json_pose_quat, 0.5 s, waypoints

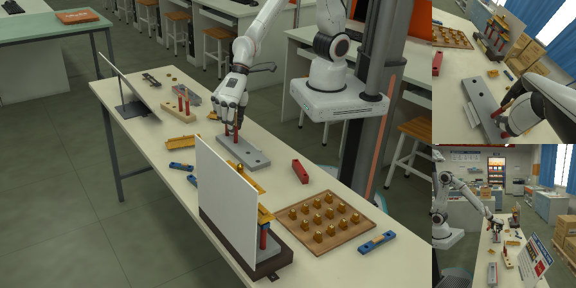R 515 247 81, 0 4 -100, 65 76 3, 14, tips 21 41 177, 22 89 178, 10 63 92, -14 60 82, -31 58 74. Base. Camera 788 1483 781, -14 -84 -52, -98 18 -2
{"arm": {"position": [0.515, 0.247, 0.081], "rotation": [0.007, -0.345, -0.938, -0.020], "gripper": 0.014, "thumb": [0.021, 0.041, 0.177], "index": [0.022, 0.089, 0.178], "middle": [0.010, 0.063, 0.092], "ring": [-0.014, 0.060, 0.082], "little": [-0.031, 0.058, 0.074]}, "base": [0.000, 0.000, 0.000]}

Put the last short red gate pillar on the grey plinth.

{"arm": {"position": [0.515, 0.247, 0.085], "rotation": [0.005, -0.345, -0.938, -0.023], "gripper": 0.022, "thumb": [0.021, 0.037, 0.177], "index": [0.022, 0.096, 0.178], "middle": [0.009, 0.062, 0.101], "ring": [-0.014, 0.057, 0.093], "little": [-0.030, 0.056, 0.082]}}
